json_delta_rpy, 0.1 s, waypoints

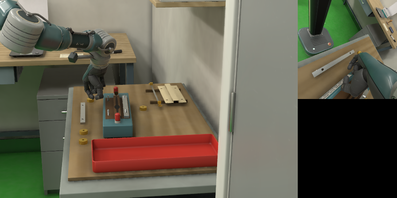R 411 -169 68, 17 -16 -97, -44 87 -22, 10, tips 18 29 106, 18 65 107, 6 43 73, -10 40 65, -21 39 59. Base. Camera 415 -1785 623, 10 94 -32, 99 -11 0

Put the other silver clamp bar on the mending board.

{"arm": {"position": {"x": 33.9, "y": -18.6, "z": 17.2}, "rotation": {"roll": 6.9, "pitch": 3.6, "yaw": -41.2}, "grip": 0.12, "thumb": {"thumb_x": 0.0, "thumb_y": -1.1, "thumb_z": 0.9}, "index": {"index_x": 0.0, "index_y": 0.7, "index_z": 0.7}, "middle": {"middle_x": 0.0, "middle_y": 0.6, "middle_z": 0.7}, "ring": {"ring_x": 0.0, "ring_y": 0.1, "ring_z": 1.2}, "little": {"little_x": 0.0, "little_y": 0.2, "little_z": -0.5}}, "base": {"forward": 0.1, "left": 0.0, "turn_left": 0.0}}
